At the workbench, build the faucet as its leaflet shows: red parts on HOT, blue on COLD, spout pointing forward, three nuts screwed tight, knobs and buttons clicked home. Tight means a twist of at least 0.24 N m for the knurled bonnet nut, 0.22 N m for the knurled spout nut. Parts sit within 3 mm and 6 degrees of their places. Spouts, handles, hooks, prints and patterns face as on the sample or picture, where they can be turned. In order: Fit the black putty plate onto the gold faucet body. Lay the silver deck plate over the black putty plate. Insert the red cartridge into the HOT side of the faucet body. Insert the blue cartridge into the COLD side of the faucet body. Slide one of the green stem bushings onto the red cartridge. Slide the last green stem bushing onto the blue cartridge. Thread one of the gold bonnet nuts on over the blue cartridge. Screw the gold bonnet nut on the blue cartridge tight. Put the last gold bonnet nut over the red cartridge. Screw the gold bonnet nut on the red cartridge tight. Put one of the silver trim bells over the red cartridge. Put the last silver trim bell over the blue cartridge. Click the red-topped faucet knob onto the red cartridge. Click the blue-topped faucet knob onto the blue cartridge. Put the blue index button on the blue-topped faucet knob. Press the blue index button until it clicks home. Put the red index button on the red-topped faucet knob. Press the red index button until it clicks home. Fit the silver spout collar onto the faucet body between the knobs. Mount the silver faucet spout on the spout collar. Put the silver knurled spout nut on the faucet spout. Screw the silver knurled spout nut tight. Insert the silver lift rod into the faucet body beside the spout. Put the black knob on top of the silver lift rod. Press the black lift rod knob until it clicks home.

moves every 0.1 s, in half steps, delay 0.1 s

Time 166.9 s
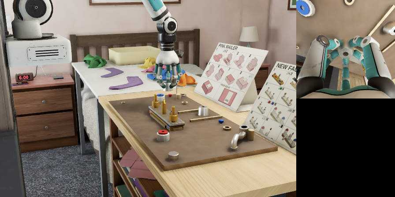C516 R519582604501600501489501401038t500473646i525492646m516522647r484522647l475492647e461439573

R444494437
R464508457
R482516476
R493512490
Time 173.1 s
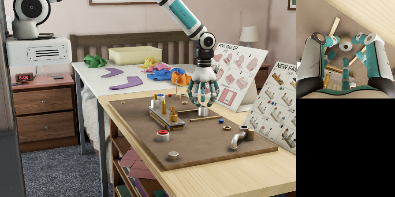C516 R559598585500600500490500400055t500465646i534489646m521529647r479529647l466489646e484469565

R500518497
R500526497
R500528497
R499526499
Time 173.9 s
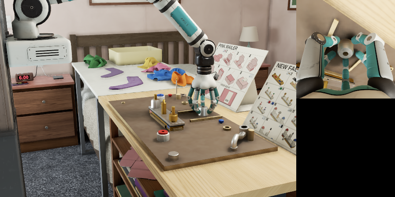C516 R559606585500600500491500400055t500465646i534489646m521529647r479529647l466489646e486475565

hold
Rt500501500i499500500m499498500r501498500l501500500
Rt500504500i496501500m497495500r503495500l504501500
hold
Rt500504500i496501500m497495500r503495500l504501500
Rt500504500i496501500m496495500r504496500l504501500
Rt500504500i496501500m496495500r504496500l504501500
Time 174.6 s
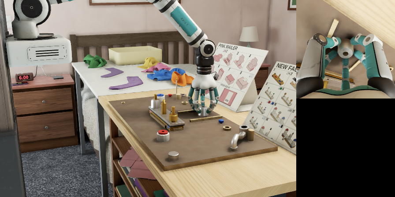C516 R559606585500600500491500400044t500469646i530490646m518524647r482524647l470490646e486475565

Rt500504500i496502500m496495499r504495499l504501500
Rt500504500i496502500m498497499r503495499l504501500
Rt500499500i496502500m499499499r500499499l500501500
Rt500502499i498501499m497496498r502497498l503501499
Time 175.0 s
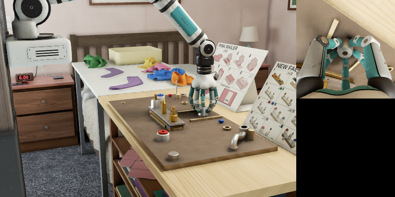C516 R559606585500600500491500400038t500471647i526492647m516521647r485521647l473491647e486475565

Rt500506498i494502497m494492496r506493496l507502497
Rt500507497r506492496l509503496
R499500499i493502497
R499492499l507502497
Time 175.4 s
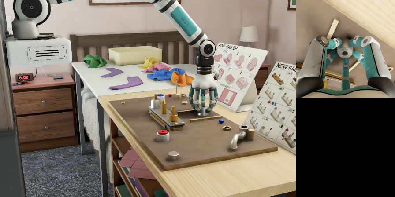C516 R559606585500600500491500400036t500472646i525492646m515520647r485520647l474492646e486475565

R496480496
R486466483
R472458466
R459452450
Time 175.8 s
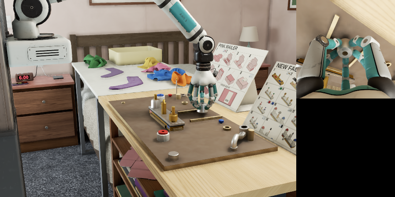C516 R557599581500600500491500400036t500472646i525492646m515520647r485520647l474492646e484467563

R445452439
R440454433
R438456429
R437460427
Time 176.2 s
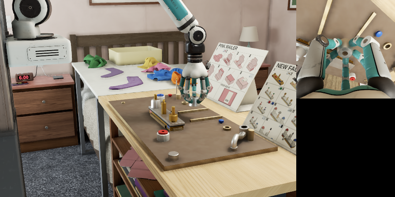C516 R545589568500600500491500400036t500472646i525492646m515520647r485520647l474492646e477452556

R437464427
R437468427
R438472429
R445482436
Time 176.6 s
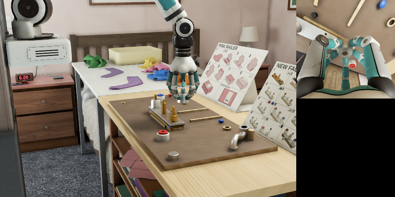C516 R532582552500600500491500400036t500472646i525492646m515520647r485520647l474492646e468440548

R454494447
R471506467
R486514483
R494512494
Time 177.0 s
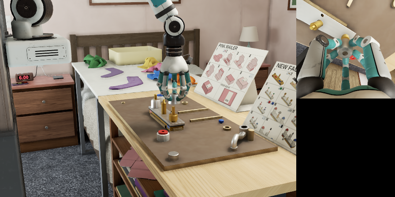C516 R525582544500600500491500400036t500472646i525492646m515520647r485520647l474492646e466437544

hold
hold
hold
R496502499
R496506496
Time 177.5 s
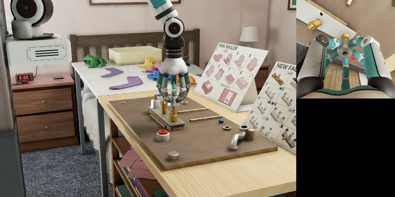C516 R525583544500600500491500400036t500472646i525492646m515520647r485520647l474492646e466438544

R496514496
R497522497
R499532499
R499538499
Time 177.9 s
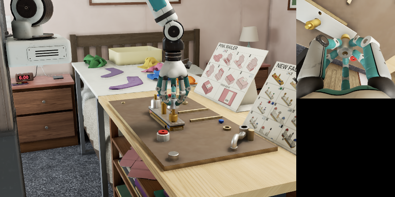C516 R525588544500600500491500400036t500472646i525492646m515520647r485520647l474492646e469440544

R499534499
R497524500
R497518500
R499514499
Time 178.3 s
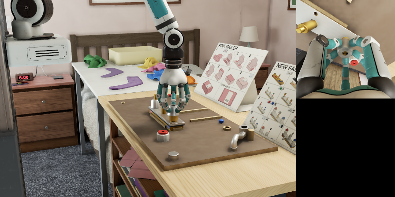C516 R525593544500600500491500400036t500472646i525492646m515520647r485520647l474492646e472444544

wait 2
Ri493503497r506494497
hold
R497502500
R497506500
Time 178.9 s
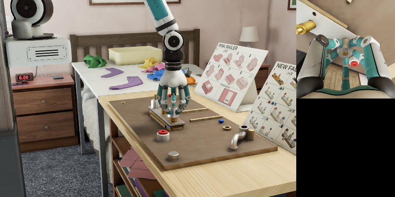C516 R525593544500600500491500400036t500472646i525492646m515520647r485521647l474492646e472444544

R497510500
R499518499
R499522499
R499520499
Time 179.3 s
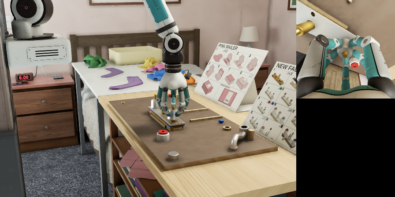C516 R525597544500600500491500400036t500472646i525492646m515520647r485521647l474492646e474446544

R499514499
hold
hold
hold
Rt500505498m494494497r505494497l507501497
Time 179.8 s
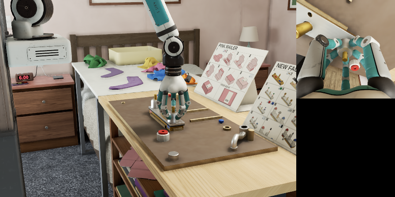C516 R525598544500600500491500400036t500472646i525492646m515520647r485521647l474492646e475448544

Rt500502499i497502499m497497499r502497499l503501499
Rt500499500i500500501m500499500r500500501l499500500
R497498500i501500500m501500500r500501500
R497496500m501501500
R499486499t500499500i501500499r500501499l499500500
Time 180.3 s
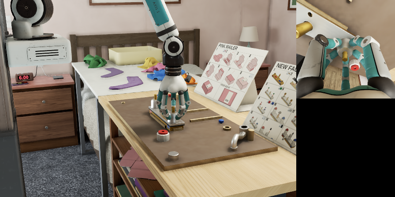C516 R525598544500600500491500400039t500471647i526491647m516521647r485522647l472491647e475447544

R499472499t500498500i502499500m501501500r499501500l498499500
R496446493501498499500t500495500i505498500m503504500r496505500l495498500
R490428479t500493500i507498500m505507499r494507500l494498500
R478440449500498500500t500495500
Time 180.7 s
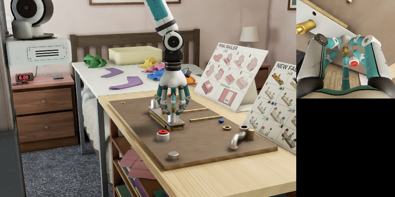C516 R524589543501600501492501400045t500467647i529490647m518524647r483524647l470490647e468440542

R465472422t500498500
R461510409
R463540411499498501500
R468562428
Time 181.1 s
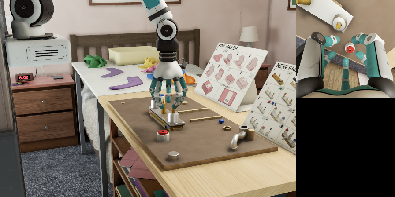C516 R518585527500600501492501400056t500464647i534489646m521529646r479529647l466489647e465438533

R478570449
R488558473
R494540489
hold
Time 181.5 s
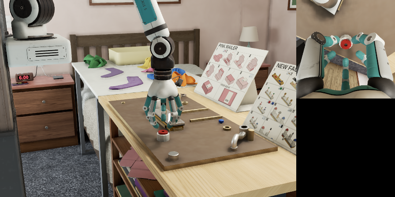C516 R514598517500600500493500400056t500464647i534489646m522529646r479529647l466489647e471445527

R497506500
hold
R499502501
hold
hold
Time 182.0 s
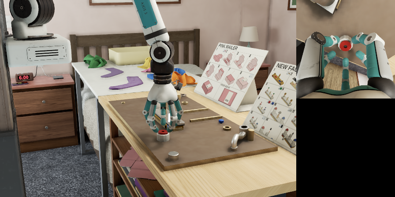C516 R514600517500600500493500400056t500464647i534489646m522529646r479529647l466489647e472446527

hold
R499502501
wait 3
R497510500
R497518500
R499526499
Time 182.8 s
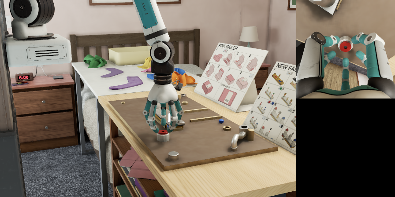C516 R514601517500600500493500400056t500464647i534489646m522529646r479529647l466489647e473447527

R499530499
R499528499
R497524500
hold
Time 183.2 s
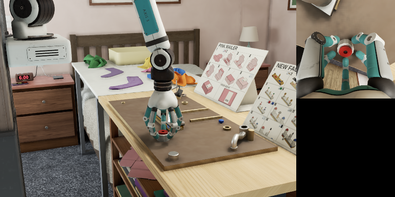C516 R514606517500600500493500400056t500464647i534489646m522529646r479529647l466489647e476451526

R497506500
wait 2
Rt500502500i499500500m499499500r502498500l502500500
R500500500t500505500i496501500m497497500r504495500l505501500
hold
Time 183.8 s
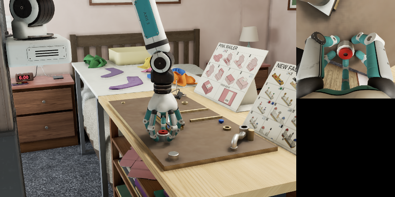C516 R514608517500600500493500400055t500465647i534489646m521528646r479529647l467489647e476452526

Rt500505500i496501500m497496500r504495500l505502500
Rt500505500i496502500m497496500r504495500l505502500
Rt500505500i496502500m497496500r504495500l505502500
Rt500505500i496502500m497496500r504495499l505502500
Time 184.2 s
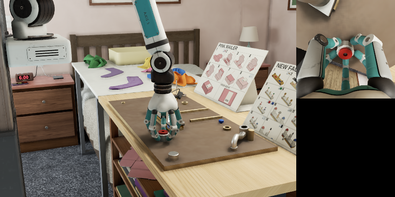C516 R514608517500600500493500400042t500471647i529491647m518524647r484523647l472491647e476452526

Rt500499500i495501500m497496500r500499499l503501500
Rt500499500i498500500m500500499l500500499
Rt500513494i485505492m490486492r511484491l517505491
Rt500525487i471510482m482475482r520472480l532510480
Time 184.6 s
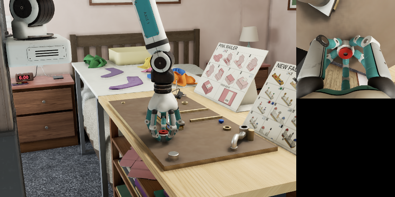C516 R514607517500600500493500400040t500471647i526491647m517523647r484522647l473491647e476452526

Rt500526486i468510479m480473479r521470477l534511478
R499498501t500523487i471509482m482476482r519473480l530509481
R499490501t500522488i472510482r518474481l529508482
R499478501500498500500
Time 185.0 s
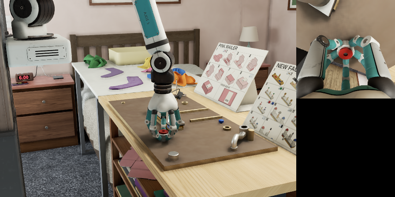C516 R514607517500600500493500400036t500474646i525491646m515521646r486521646l476493646e475451527

R497460508
R496444524
R494436548500498500500
R492436569t500525486i469512479m481473479r520470477l533509478
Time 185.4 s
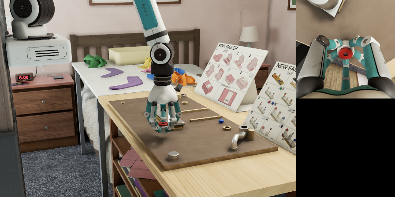C516 R514598521500600500494500400036t500474646i525491646m515521646r486521646l476493646e470443531

R494448588500498500500t500528483i465513475m479470475r521468473l536510474
R494460596t500530481i462514471m477468472r523465469l539511471
R492472600503498500500
R492478600503498500500l539510471
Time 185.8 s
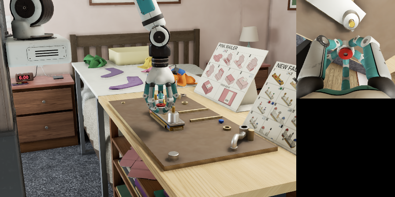C516 R513587540500600499495499400035t500474646i525492646m515521645r486520646l476493646e464435543

R492484600500498500500i463514472
R493484602500498500500
R492486603
R492486603503498500500
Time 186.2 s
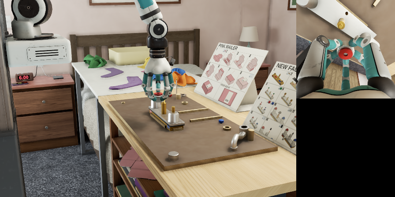C516 R511583564500600499497499400035t500474646i525492646m515521645r486520646l476493646e460433555

R493490602
R493494599500498500500
R492504586500498500500
R494510571
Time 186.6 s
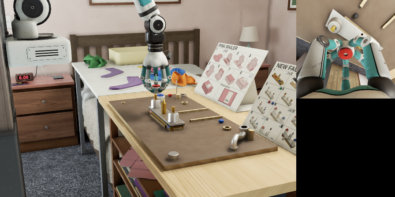C516 R509581586500600499499499400035t500474646i525492646m515521645r486520646l476493646e458434566

R497516542503498500500
R498518518t500525486i469512479m481472479r520470476l534508478
R499512504t500522488i473511483m484475483r518473480l530506482
hold
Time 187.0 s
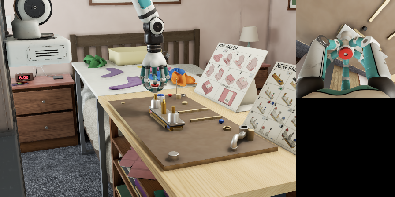C516 R509584592500600500500500400035t500474646i525492646m515521645r486520646l476493646e459436569

hold
hold
hold
R499502496
R500502494
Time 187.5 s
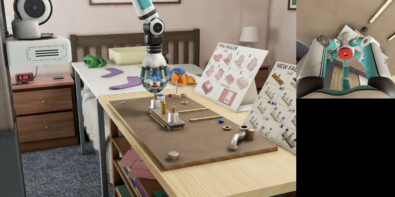C516 R509584592500600500500500400035t500474646i525492646m515521646r486520646l476492646e459436569

hold
R499500496
hold
hold
R500504497
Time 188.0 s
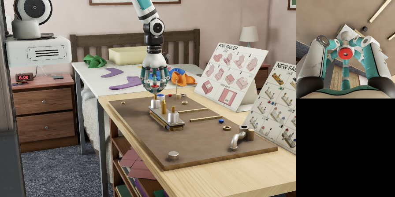C516 R509584592500600500500500400035t500474646i525492646m515521646r486520646l476492646e459436569

R501506499
R501510499
R500512497
R500512497
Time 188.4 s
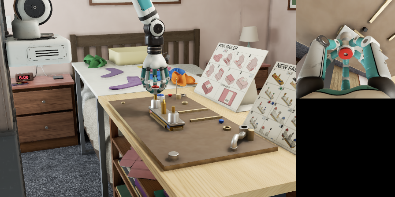C516 R509586592500600500500500400035t500474646i525492646m515521646r486520646l476492646e461437569

R499508499
R497506497
hold
hold
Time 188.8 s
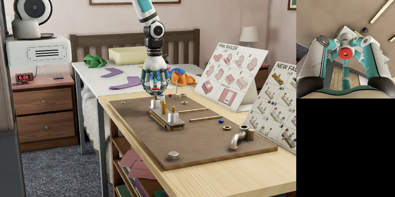C516 R509587592500600500500500400035t500474646i525492646m515521646r486520646l476492646e461438570

hold
R499506499
R499512499i473512483m485475483l530506482
R500516497
R499516496
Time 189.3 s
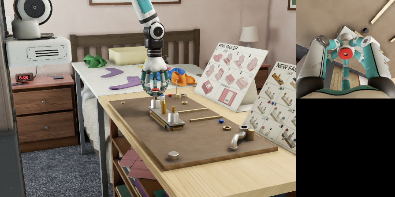C516 R509589592500600500500500400035t500474646i525492646m515521646r486520646l476492646e462439570

R497514497
R497512497
R497512497
R497516497t501525486i470513480m482472480r520470476l533507479
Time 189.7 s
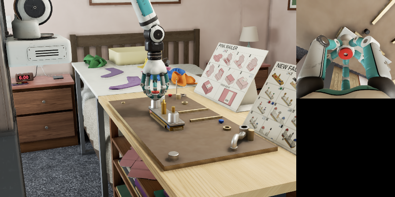C516 R509591592500600500500500400035t500474646i525492646m515521646r486520646l476492646e463441571

R497518497t501528483i466514476m480469476r522467472l537508475
R497522497t500530481i462512471m477468471r524466469l539512470
R496524496i462512472m477468472
R496526496
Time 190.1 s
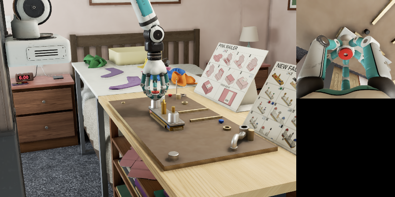C516 R509591592501600501500501400035t500474646i524492645m515521645r486520646l476493646e464441571

R496526496
hold
hold
R496512496t500516492i479507489m487482489r513480488l522506488
R496502496t500499500i499500500m500499500r500499500l501500500
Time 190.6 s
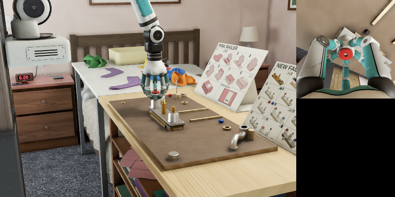C516 R509592592501600501499501400035t500474646i525491645m515521645r486521646l476493645e464441571

R496498496i500501500m500501500r500501500l499500500
Ri500500499
R496498496t500500499i500500499m500500499r500500499
R496496496m500500499r500500499l500500499
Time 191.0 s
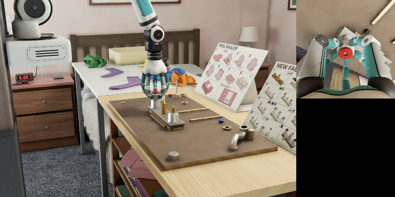C516 R509591592500600500500500400040t500471646i527491646m517523646r485522646l474492646e463440571

R497488497t500496500i503499500m502503500r497503500l496499500
R499476499t500493500i507499500m505507500r494507500l491497500
R501456510t500492500i508498500m504506501l493497501
R504446527t500496501i505499501
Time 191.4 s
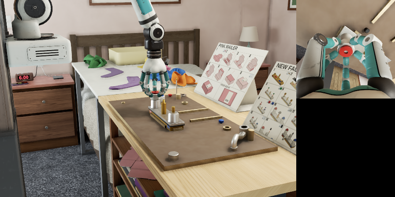C516 R509587592500600500500500400050t500466646i532489646m519527646r482526646l469491646e460437570

R508466557500498500500i501500501
R511496582t500501500
R515518595r499500501
R515530595500498500500
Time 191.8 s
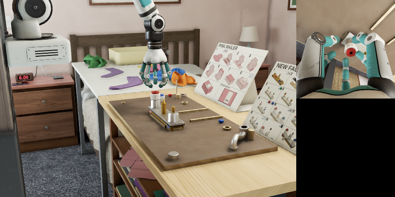C516 R510582606500600500501500400056t500464647i534489647m521529646r479529646l466489646e459439577

R512536592
R512540589
R513542588501498499500
R512542586
